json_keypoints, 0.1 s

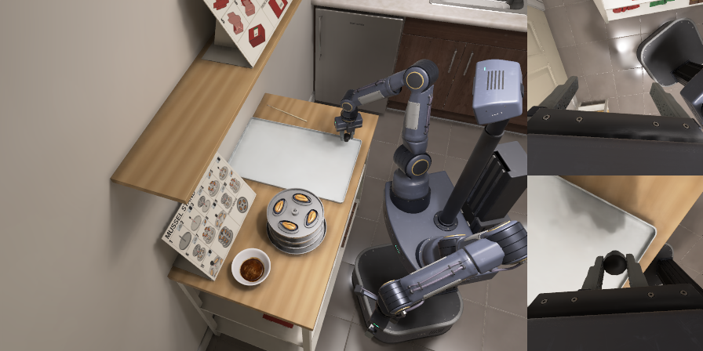R 234 -465 93, 0 -1 -100, -100 0 0, 32. L 376 343 181, 6 -6 -100, -70 -71 0, 110. Base. Camera 664 682 1503, -2 -59 -81, -98 16 -10
{"right": {"points": [234.3, -464.0, 212.8, 260.6, -464.9, 92.8, 208.4, -464.6, 92.7]}, "left": {"points": [368.6, 350.2, 300.6, 330.8, 296.6, 180.9, 421.8, 389.4, 181.2]}, "base": [0.0, 0.0, 0.000]}

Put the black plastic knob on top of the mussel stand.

{"right": {"points": [258.8, -446.5, 223.2, 269.1, -445.5, 103.3, 248.9, -448.8, 103.2]}, "left": {"points": [368.7, 350.1, 300.6, 330.9, 296.5, 180.9, 421.9, 389.3, 181.2]}, "base": [-0.1, 0.1, 0.000]}
